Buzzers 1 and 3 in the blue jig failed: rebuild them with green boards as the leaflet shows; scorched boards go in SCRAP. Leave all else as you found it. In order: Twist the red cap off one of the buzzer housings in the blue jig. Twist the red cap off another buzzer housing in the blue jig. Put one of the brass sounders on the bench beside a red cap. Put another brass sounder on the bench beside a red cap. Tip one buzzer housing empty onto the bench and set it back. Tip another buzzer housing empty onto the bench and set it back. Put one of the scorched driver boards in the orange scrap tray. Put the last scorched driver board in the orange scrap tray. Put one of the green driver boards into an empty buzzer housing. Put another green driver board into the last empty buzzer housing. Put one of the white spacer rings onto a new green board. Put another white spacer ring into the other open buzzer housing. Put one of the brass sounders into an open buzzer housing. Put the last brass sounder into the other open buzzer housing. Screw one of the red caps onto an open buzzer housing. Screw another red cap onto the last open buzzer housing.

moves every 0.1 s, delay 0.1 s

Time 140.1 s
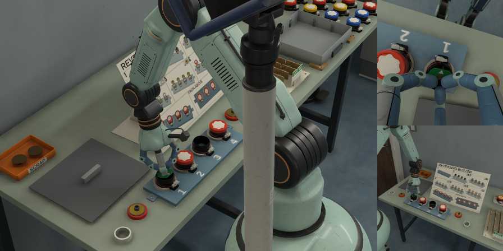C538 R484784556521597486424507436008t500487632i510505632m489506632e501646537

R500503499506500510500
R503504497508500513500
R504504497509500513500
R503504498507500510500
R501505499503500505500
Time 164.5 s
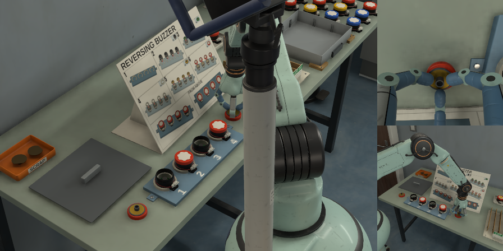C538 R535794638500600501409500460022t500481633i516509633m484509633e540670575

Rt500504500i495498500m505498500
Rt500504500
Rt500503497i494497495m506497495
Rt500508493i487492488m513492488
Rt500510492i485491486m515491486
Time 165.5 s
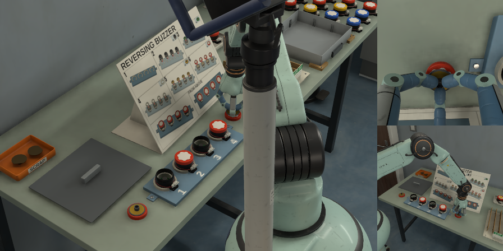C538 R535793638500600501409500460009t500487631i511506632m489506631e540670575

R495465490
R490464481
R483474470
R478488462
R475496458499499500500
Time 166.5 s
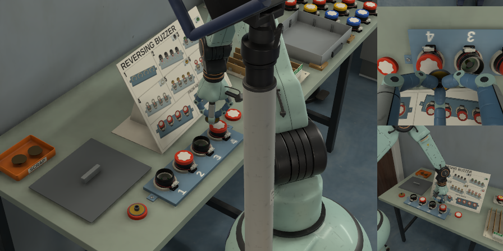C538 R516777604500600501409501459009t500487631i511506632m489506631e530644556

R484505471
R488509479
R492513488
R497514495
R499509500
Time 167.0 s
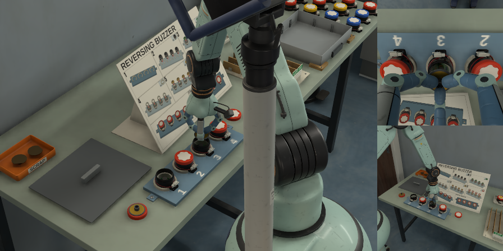C538 R509782592500600500409500459009t500487631i511506632m489506631e524643552

hold
hold
hold
R500501499497500497500
R500502498493500492500
R499503500491500487500
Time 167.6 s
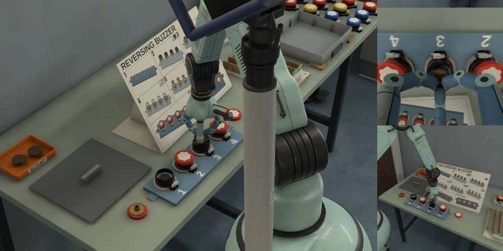C538 R509783592504600497409502459009t500487631i511506632m489506631e522645553

R499503501491500485500
R499504502493500488500
R499504501
R499503501
R498501501501500501500
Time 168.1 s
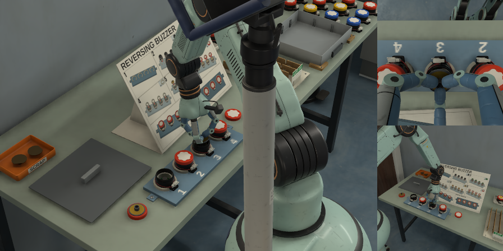C538 R509785592521597485410513458009t500487631i511506632m489506631e517652556

R498501501503500504500
R500503500506500509500
R502504498508500513500
R502504497509500514500
R502502499507500511500
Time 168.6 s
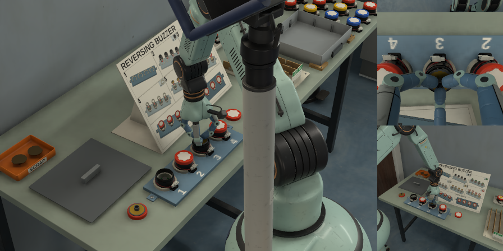C538 R509787592509599493409506459009t500487631i511506632m489506631e520649555

hold
R500500500501500501500
hold
hold
Rt500508495i487493490m512493491
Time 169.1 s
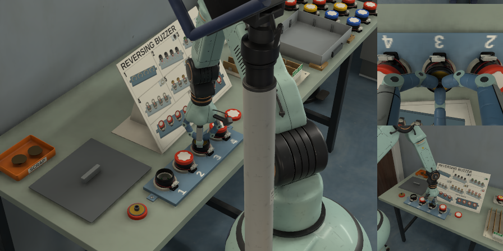C538 R509787592500600500409500459009t500487631i511506632m489506631e523646555

Rt500504498i493496496m506496496
Rt500499500i500500501m501500500
Rt500497500i502501500m498501500
Rt500496500i503502500m496502500
hold
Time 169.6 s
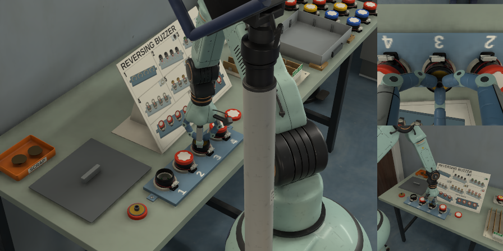C538 R509787592500600500409500459012t500486632i512506633m488506632e523646555

Ri503502500
Rm498501500
hold
Rt500499501
Rm499501501
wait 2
R500485499t500498500i502501500m499501500
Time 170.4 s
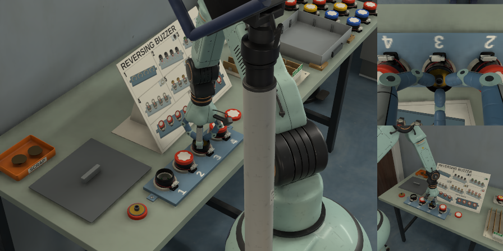C538 R509787592500600500409500459020t500482632i515509632m484509633e523646555

R497472495
R487475480
R476487466
R469495459
R468498457
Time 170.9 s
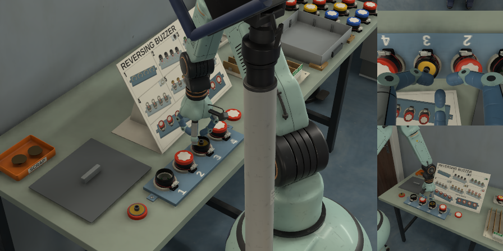C538 R504778584500600500409500459023t500480632i517510632m483510632e522638545

R469500457
R469500456
R469500456
R468500456
R469500457500500501500
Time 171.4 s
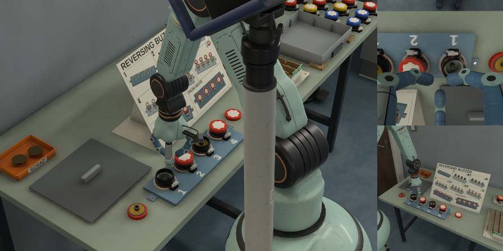C538 R487777560501600500409501459024t500480632i517510632m483510632e512635533

R469500457
R470500458
R473502462
R478509470
R484516480
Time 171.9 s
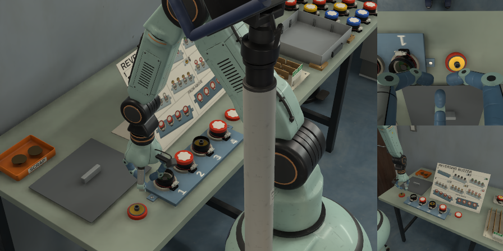C538 R471777537500600501409501459024t500480632i517510632m483510632e502635520

R491518489
R497516496
R500510499
hold
hold
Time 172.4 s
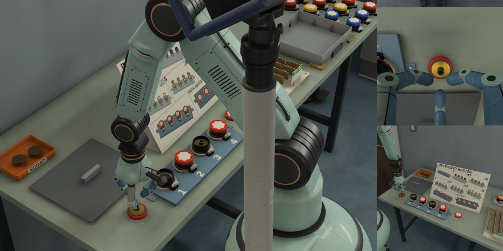C538 R466785531500600500409500459024t500480632i517510632m483510632e495640519

hold
R499511500
R499522499500499500500
R499521499
R500515499
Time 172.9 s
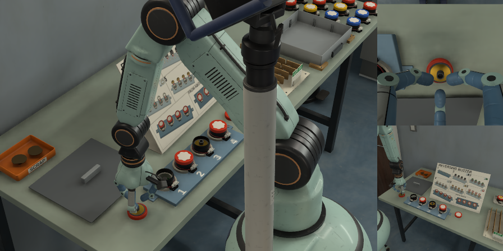C538 R466790531500600500409500459024t500480632i517510632m483510632e492644521

R500508500
hold
R500500500
hold
Rt500505500i496498500m504498500
hold
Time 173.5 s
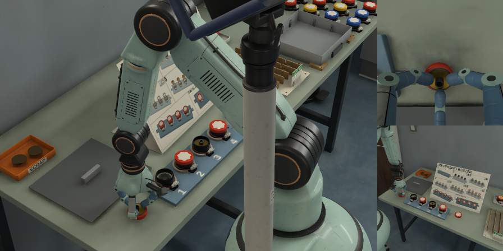C538 R466794530500600500409500458023t500480632i517510632m483510632e489647522

R500501500t500505500i496498500m504498500
Rt500504500i496498500m504497500
Rt500501500i498499500m501499500
Rt500504497i493496495m507496495
Rt500510492i485491487m515491487
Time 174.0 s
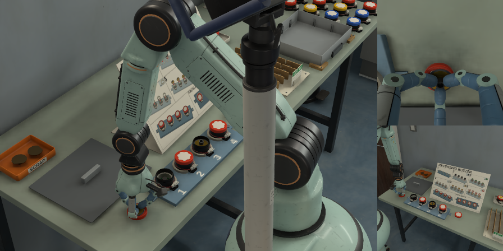C538 R466794530500600500409500458012t500486632i512507633m488507633e489647522

Rt500515489i480489482m520489482
Rt500513491i482490485m518490485
Ri483491486m517490486
Rt500511492i484491487
R500497500t500510493i485492488m515491488
R501486500m514492488
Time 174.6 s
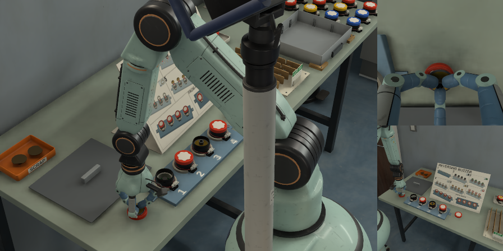C538 R466794530500600500409500458009t500488631i511506631m490506631e489647522

R502473502i486492489m514492489
R507465509t500509493
R513464519t500509494i487493490
R521475529m513492490
R526488536
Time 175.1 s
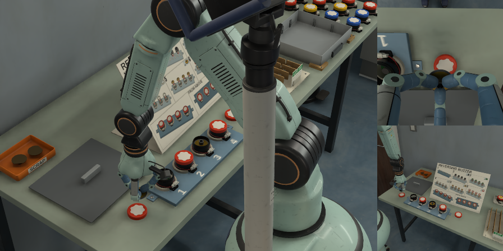C538 R469780535499600500409500458009t500488631i511506631m490506631e500637520

R526496538500501499500
R523500534
R520505529
R515509522
R508513512
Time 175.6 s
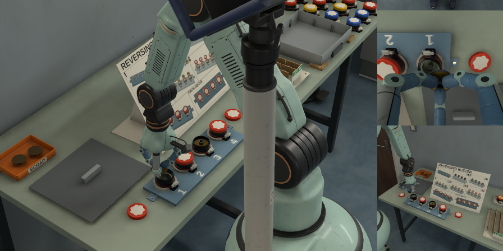C538 R482778553500600500409500459009t500488631i511506631m490506631e508635530

R503514504
R500508501
R500503500
hold
hold
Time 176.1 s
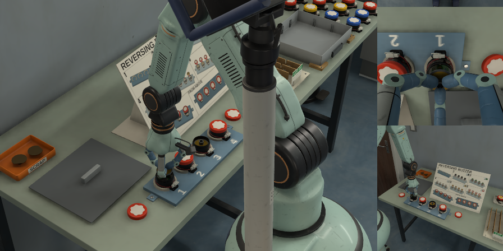C538 R484783556500600500409500459009t500488631i511506631m490506631e507639534

R500500500499500499500
R499501500496500495500
R499503501492500489500
R499504502490500486500
R498504502491500487500
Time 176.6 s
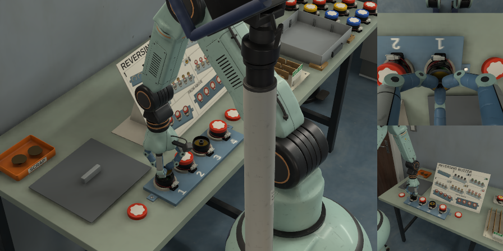C538 R484784556514599490409508459009t500488631i511506631m490506631e503643536

R499504501495500492500
R500503501
R499502501
R498501501501500502500
R499502500505500507500
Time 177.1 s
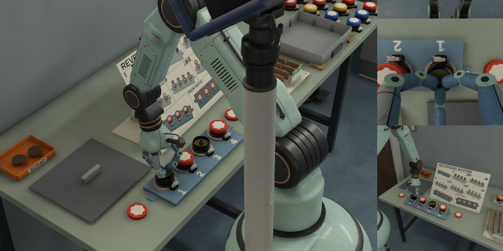C538 R483785557520597486410513458009t500488631i511506631m490506631e500647538

R501503499508500511500
R502504498509500513500
R502504498508500513500
R501502499505500508500
hold
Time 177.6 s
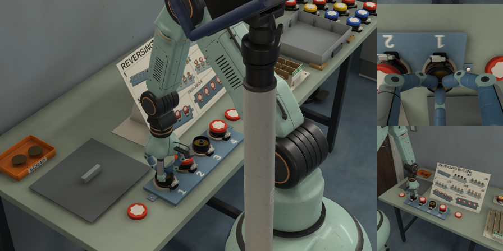C538 R484787557501600499409500459009t500488631i511506631m490506631e504642536

hold
hold
hold
Rt500504497i493496495m506496495
Rt500499500i499500500m501500500
R500499500t500498500i502501500m498501500
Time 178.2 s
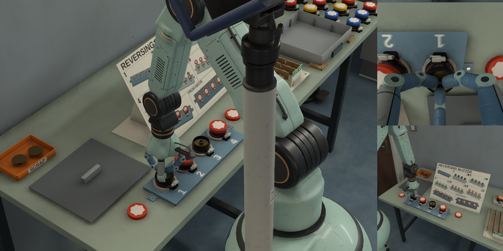C538 R483787557500600500409500459009t500488631i511506631m490506631e505642536

Rt500496500i504502500m497502500
hold
Rm498501500
Ri501501501m498501501
Rt500499501i501501501m498501501
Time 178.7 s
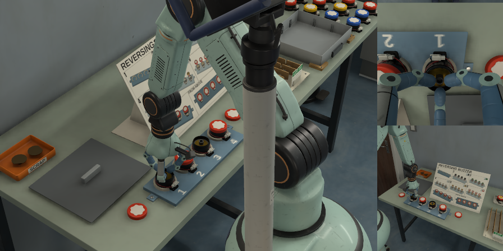C538 R483787557500600500409500459017t500483631i515508631m486508632e505642536

hold
Rt500499501
R500497500m499501500
R500491500
R500486500
R500485500
R500490500
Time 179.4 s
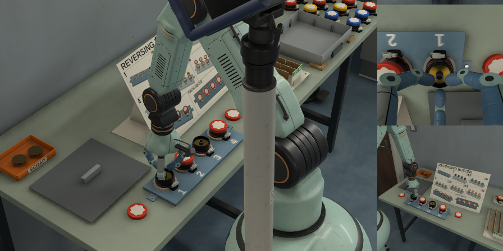C538 R483783557500600500409500459020t500482633i515509632m484509632e507638533

R500496500
hold
R500500500
hold
Rt500497503i503502503m498501503
Rt500484511i514509511m486508511
Rt500464516i534520517m466519517
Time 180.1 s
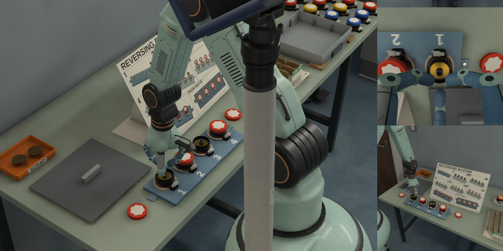C538 R484781556500600500409500459021t500481633i516509633m484509633e508637533

Rt500450511i547527511m453527511
Rt500457503i541524502m459524502
Rt500471498
hold
Ri503502499
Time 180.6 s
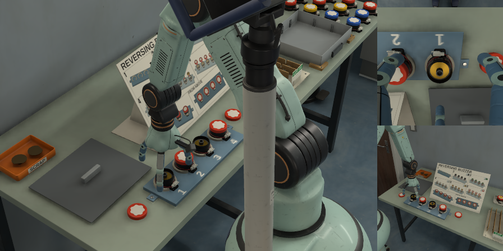C538 R484781557500600500409500459140t500423648i568539647m432539648e508637533

Rt500499499
R498495497t500512499i489493500m510494500
R493487490501498500500i489493500
R486487479501494500500t500511500i490494500m509494500
R478494466500490500500t500507500i490495500m509495500
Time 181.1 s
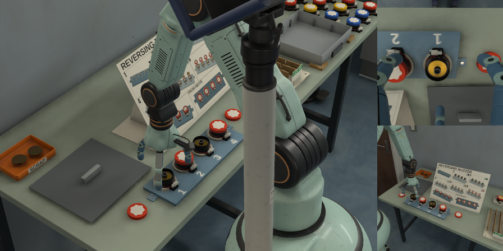C538 R481777554500600501410500457125t500429646i560535647m439535647e508634528

R473500460500487500500t500506500i490494500m510495500
R473502460500485500500t500505500i490494500m509495500
R476505465499486500500t500506500i490494500m509495500
R482511473499489500500t500507500i490494500m509494500
R489515484499492500500t500508500i490494500m509494500
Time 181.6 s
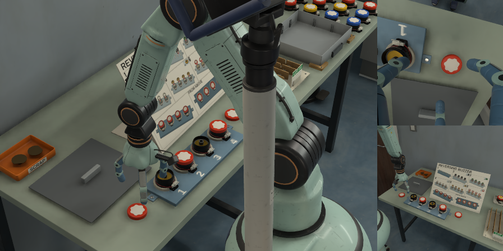C538 R469778535500600501422501438101t500438647i548528647m450529647e502635519

R495516493500495501500t500509500i496498500m510494500
R498512498500498501500t500509500i496498500m504498500
R500506499t500508500i496498500m505498500
Rt500509500
Rt500507499i489493498m513493497
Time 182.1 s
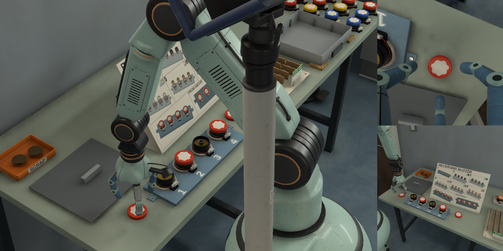C538 R466784530500600501427500432077t500451647i538522647m461523647e495640519

Rt500504500i499499500m501499500
R500505501
R500515501
R501520500m498501500
R500520500499499500500i501501500
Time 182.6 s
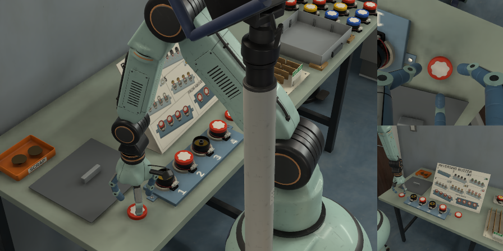C538 R466787531500600500427500432067t500458647i535520647m464521647e494642520

R500517500
R500513500500500500500
R501508500
R500503500
hold
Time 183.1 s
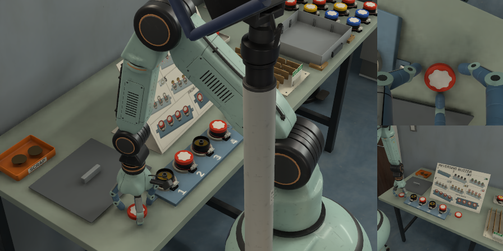C538 R466795531500600500427500431068t500458647i536521646m464521646e489648522

hold
Rt500512500i490494500m510494500
R500501500t500504500i496498500m504498500
Rt500507498i491495498m509495498
Rt500507498i490494498m510494498
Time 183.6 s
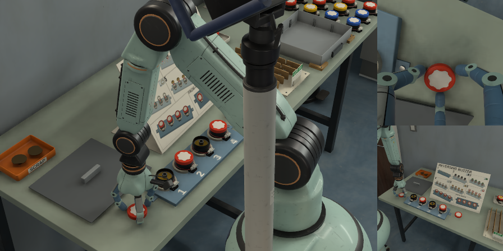C538 R467795531500600500427500431057t500464647i532518646m468518646e489648522

Rm509495498
hold
Rt500505499
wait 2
R500498501
R500494501
R500485500500501500500
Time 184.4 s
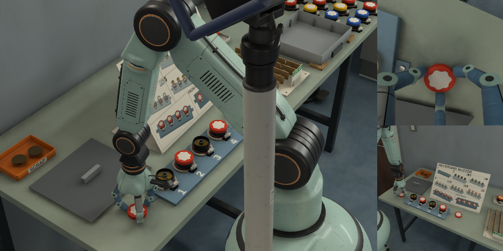C538 R467794531500600500427500431050t500467646i528516646m472516646e489647522

R501477501500504500500
R505470506500509500500
R509468512500514500500
R513475518500517500500
R515485522500517499500
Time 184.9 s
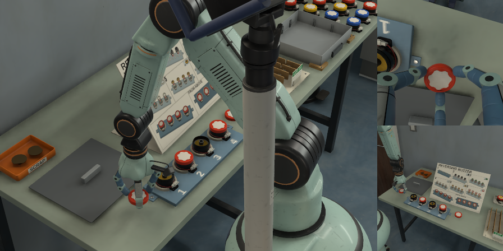C538 R468781533499600500419500442050t500467646i528516646m472516646e499638520

R516493525500517499500
R517497526500517500500
R518499526500517500500
R518500526501517499500
R517502525501515499500
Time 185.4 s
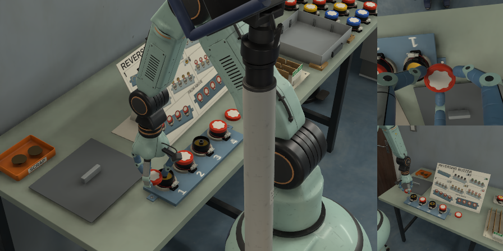C538 R478777548500600500403500474050t500467646i528516646m472516646e507635527

R515504522500512500500
R510509514500508500500
R504512506501505500500
R501508502
R500502500500501500500
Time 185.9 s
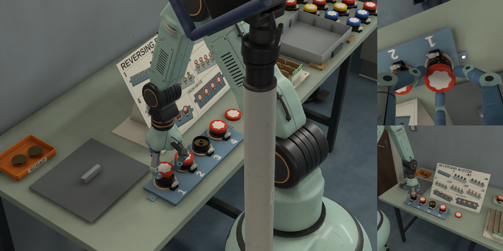C538 R484781556500600500400500491050t500467646i528516646m472516646e508638533

hold
R500500500
R499500501500500499500i493497498m505495499
R498501502497500495500
R496502503494500491500
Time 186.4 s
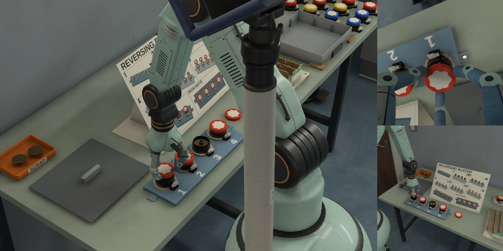C538 R484781557501600500400501491050t500467646i528516646m472516646e508638533

R496503503492500489500
R497503502492500489500i495496498m507497498
R499504501495500493500
R500503500
R502502499500500501500
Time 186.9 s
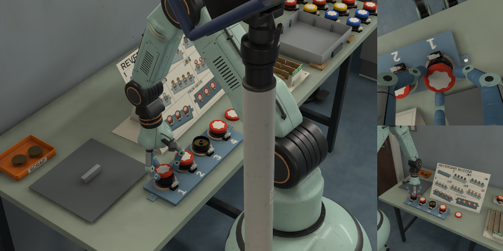C538 R483783557517598488402516490050t500467646i527516646m471516646e502644537

R503501498502500503500
R503501498504500506500
R503502497507500509500
R502503498508500510500
R502504498507500509500
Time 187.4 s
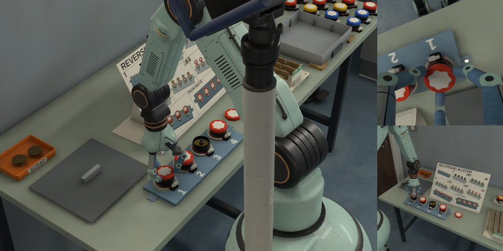C538 R484784557509599494401508491050t500467646i528516646m472516646e504642536

R501502499504500506500
hold
hold
hold
R500502500t500513496i484491494m516490494
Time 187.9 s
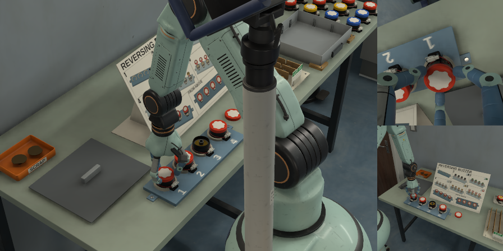C538 R484785556500600500400500491050t500467646i528516646m472516646e506640535

R500503500t500524491i472484485m529483485
R500505500t500531485i464479476m537478476
R500507500i464479477
R500508500i465480478
R500510500t500530486
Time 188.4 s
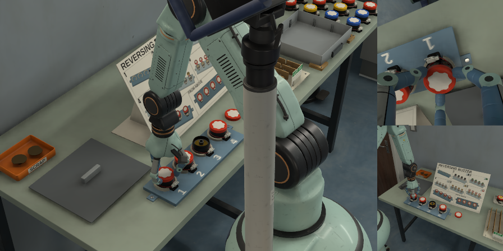C538 R484786556500600501400500491046t500469645i526515644m473516645e505641535

R499511500m536479477
R499511500
hold
hold
R499506500
R500501500
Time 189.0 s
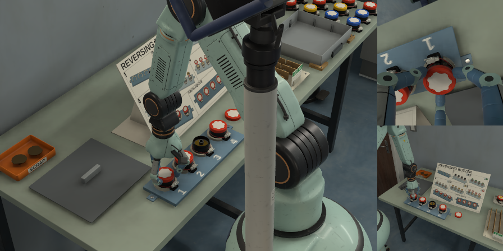C538 R484786556500600501400500492046t500468645i526515644m473516644e505641536

hold
R499502500
hold
hold
R500500500
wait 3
Rt500526489i469482483m531481483
R499501500t500511497i486492495m514491495
R499502500t500499500i500500501m500500501
Rt500498500i502501500m498501500
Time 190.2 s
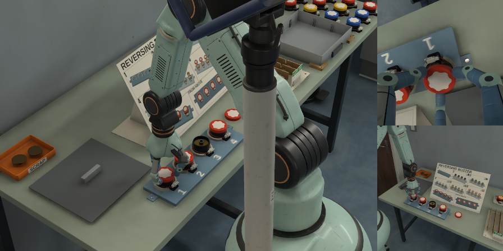C538 R484786556500600500400500491048t500467646i527515645m473516645e505641535

Rt500496500i503502500m497503500
Rt500495500i506504500m495503500
Rt500494501i507504501m494503501
Rt500497501i505503501m496502501
hold
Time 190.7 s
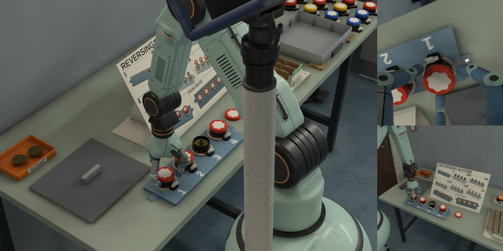C538 R484786556500600500400500491063t500460646i534519646m466520646e505641535

hold
R501486502500499500500t500498500i502501500m498501500
R504474506500498500500
R515477521500496500500
R526489538500493499500
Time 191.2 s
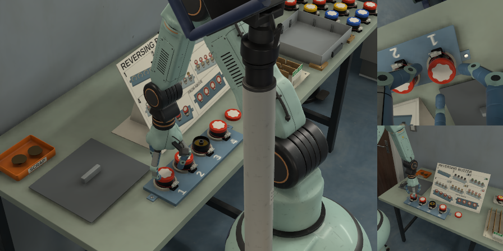C538 R485779558500600501401500489067t500458646i536521646m464521646e509637533

R532496550499491499500
R533499552500489499500
R534500553500487500500
R535500553500487500500
R536501554501486499500
